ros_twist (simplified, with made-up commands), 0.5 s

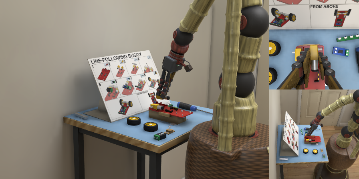R 421 -90 115, 33 1 -94, -1 -100 -2, 18. Camera -536 1262 534, 62 -75 -24, -77 -64 1

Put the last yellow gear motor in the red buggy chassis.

twist: {linear: {x: -0.003, y: -0.026, z: -0.036}, angular: {x: 0.00, y: -0.01, z: 0.00}}
gripper: {position: 0.010}
